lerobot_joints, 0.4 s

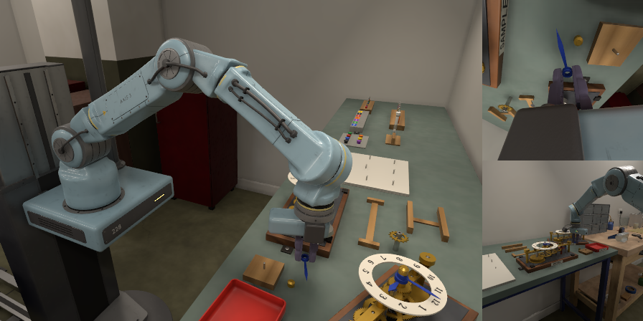R joints -3 53 -17 68 -5 71 39, 702 -59 61, 0 -1 -100, -96 -29 0, 14. Torso joints 533. Base. Camera 781 -530 461, -39 83 -41, 91 42 0
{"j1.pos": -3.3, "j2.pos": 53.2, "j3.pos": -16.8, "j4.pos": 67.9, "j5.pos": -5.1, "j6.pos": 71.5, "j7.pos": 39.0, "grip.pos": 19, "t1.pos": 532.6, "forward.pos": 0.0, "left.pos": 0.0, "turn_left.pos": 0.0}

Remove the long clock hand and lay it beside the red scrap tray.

{"j1.pos": 0.9, "j2.pos": 59.6, "j3.pos": -20.4, "j4.pos": 62.3, "j5.pos": -0.6, "j6.pos": 71.4, "j7.pos": 49.3, "grip.pos": 0, "t1.pos": 532.6, "forward.pos": 0.0, "left.pos": 0.0, "turn_left.pos": 0.0}
